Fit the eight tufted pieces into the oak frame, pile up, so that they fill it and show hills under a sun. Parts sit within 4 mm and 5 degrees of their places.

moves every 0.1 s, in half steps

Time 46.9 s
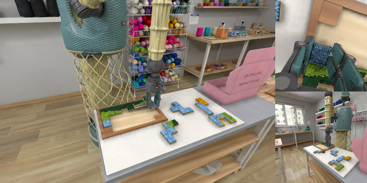C530 R521615414500600500407500464038e519437421

R502506502
R500508500
R498510500
R500512502
R500512502
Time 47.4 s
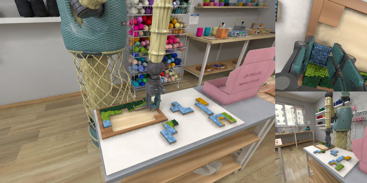C530 R521618415500600500407500464038e521440421

R500510500
R500510500
R500510504
R499508506
R500506504
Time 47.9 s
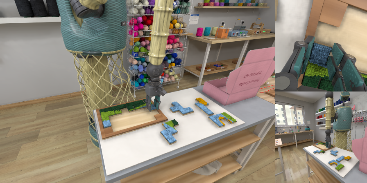C530 R521621415500600500407500464038e523443422

R500504502
R500502500
hold
hold
R500502500500500500510
R500502500500500500509
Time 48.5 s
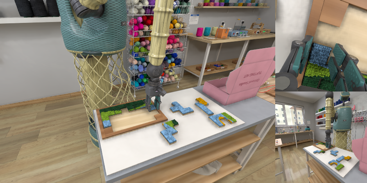C530 R521621415500600500407500464048e523443422

hold
hold
hold
hold
R500496500
R500484500
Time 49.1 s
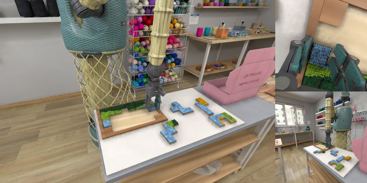C530 R521621415500600500407500464047e523443422

R504472499
R519464494
R540462485500502500503
R574470471
R602480460
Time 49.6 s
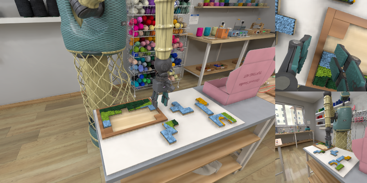C530 R533612410500600500406500465050e516436417

R617488454500502500500
R619494452
R621496454
R619496454500502498500
R621496452500502498503
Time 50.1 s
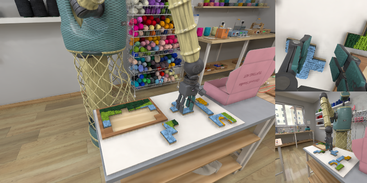C530 R566610398499600500406499467050e511445406

R621498454
R621498454500502498500e509570479
R619500454e514576486
R615504454498502498500
R608510459
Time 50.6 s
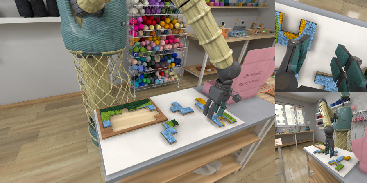C530 R597610385499600500405499468053e515464401

R584520472e525582507
R550524484e512566499
R521518493e502538496
R506510499e498510500
hold
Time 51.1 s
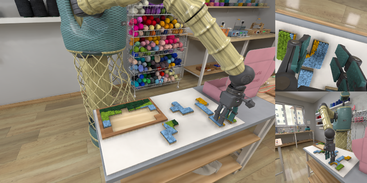C530 R607615381500600500405500468053e518479402

hold
hold
hold
R500510502
R501522504
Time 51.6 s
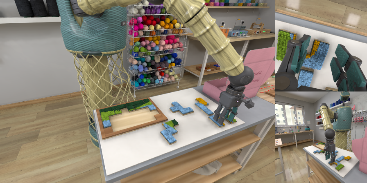C530 R607616382500600500405500468053e518479402

R501530504
R500530500
R498522500500502500500
R500512500500502500474
hold
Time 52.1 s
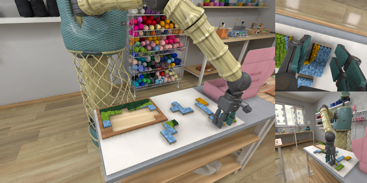C530 R607622382500600500405500469043e519485403

hold
hold
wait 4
R500498502
R500490502
R500480502
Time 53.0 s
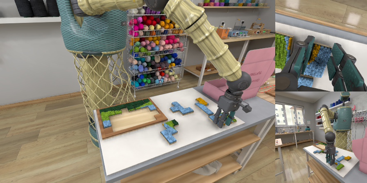C530 R607621382500600500405500469038e519484403

R500466500
R496458500500498500500
R480458500500492500500
R458466501500484500500
R421476500500470500500
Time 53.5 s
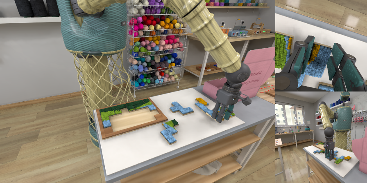C530 R601612382500600499408500461038e515474399

R389484500502458500500e435432454
R371488500502452500500e426434450
R367492502502452502500
R367498502500450502500
R367500500500450502500
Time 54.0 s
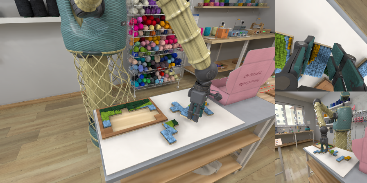C530 R566610382501600499434500424038e495457387

R365498499502450502500
R365498499502450502500e418466464
R365500499500450502500e423468470
R367500500500450502500e421470472
R367500500500450502500e419472474
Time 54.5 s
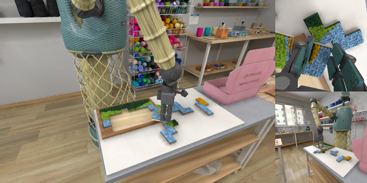C530 R530610381501600500476500403038e474448378

R365500499500450502500
R365502499500450502500
R365504499500450502500
R369506500500452502500
R377510501500456502500e441488491
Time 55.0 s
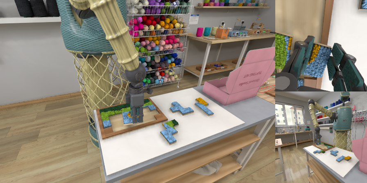C530 R494611381501600500522499402038e451442372

R407516501500466502500
R441520501500478502500
R474516501500490502500
R492510499
hold
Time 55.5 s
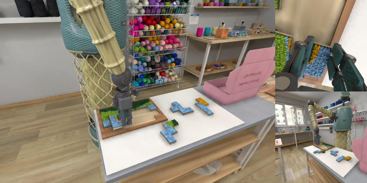C530 R483615381501600500535500406038e445443370

hold
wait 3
R502498502
hold
R502498502
hold
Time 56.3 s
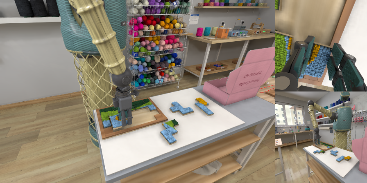C530 R483615381501600500535500406038e446443370

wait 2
R502500502
R503504504
R502508502
R500508500
R500510502
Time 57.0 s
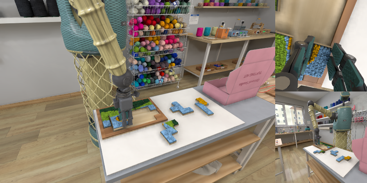C530 R484616381501600500535500406038e446445370

R500510502
R500510502
R500510502
R498510500
R498508500
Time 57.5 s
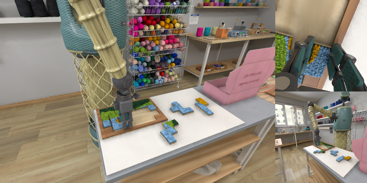C530 R484620381501600500535500406038e446448369

R498506500
R498506500
hold
hold
R500500502498500500510
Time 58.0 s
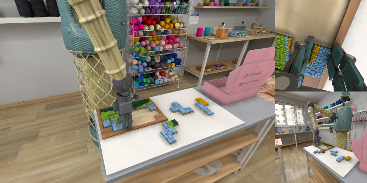C530 R483621381500600500535500406038e447449368

R500500500498500500509
hold
hold
hold
hold
hold
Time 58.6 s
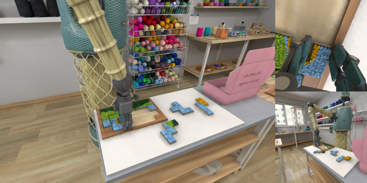C530 R483621381500600499535499406047e446450368

R500492502
R500478502500500500508
R509466507500494500500
R526460515500484500513
R553466527500470500500
